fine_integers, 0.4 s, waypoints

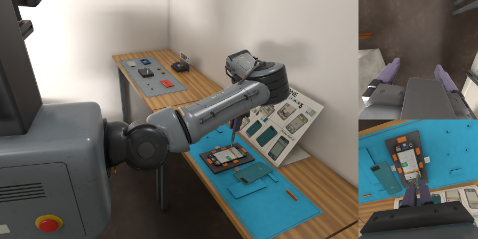R 398 -635 959, 1 0 -100, 98 21 0, 14. L 463 -23 772, 0 0 -100, 0 -100 0, 94. Base. Camera -428 -226 1572, 82 -17 -55, -19 -98 3
39777,-63500,95935,19767,24338,20,1409,46335,-2278,77234,31412,-1,7,9400,0,0,0

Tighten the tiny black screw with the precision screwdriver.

39688,-63486,96595,15643,27246,10,504,46328,-2215,77233,31414,-9,7,9400,46,23,1
